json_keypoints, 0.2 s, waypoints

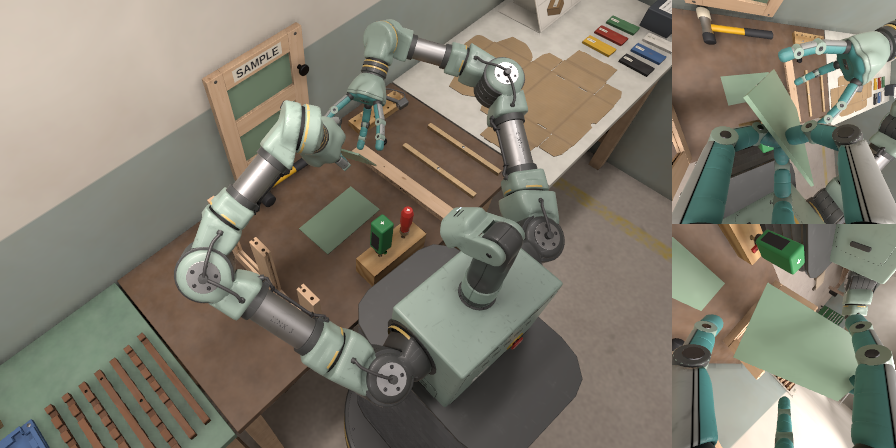R 477 -95 346, -39 73 -57, -26 51 82, 142, tips 0 -82 147, 71 41 147, -71 41 147. L 426 4 428, 25 -50 -83, 40 -73 56, 1, tips 0 10 133, 6 -5 132, -5 -5 132. Base. Camera -126 426 1233, 43 -32 -84, -64 -77 -3
{"right": {"points": [524.3, -181.8, 414.5, 498.2, -135.7, 279.7, 456.5, -53.8, 413.2], "thumb": [0.0, -81.5, 146.9], "index": [71.1, 41.1, 147.2], "middle": [-70.6, 41.3, 147.0]}, "left": {"points": [395.4, 63.2, 527.8, 430.1, -4.1, 434.2, 421.6, 11.2, 422.4], "thumb": [0.0, 10.1, 132.8], "index": [5.7, -5.4, 132.1], "middle": [-5.2, -5.5, 131.8]}, "base": [0.0, 0.0, 0.000]}

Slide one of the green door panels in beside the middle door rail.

{"right": {"points": [535.4, -201.7, 423.2, 509.2, -155.7, 288.4, 467.5, -73.8, 421.9], "thumb": [0.0, -81.7, 146.7], "index": [71.2, 41.1, 146.1], "middle": [-70.4, 41.3, 147.1]}, "left": {"points": [390.6, 88.5, 542.2, 426.4, 21.9, 448.3, 411.6, 35.9, 435.8], "thumb": [0.0, -4.8, 121.7], "index": [-10.7, 5.7, 115.4], "middle": [11.5, 6.6, 115.7]}, "base": [0.0, -0.2, 0.000]}
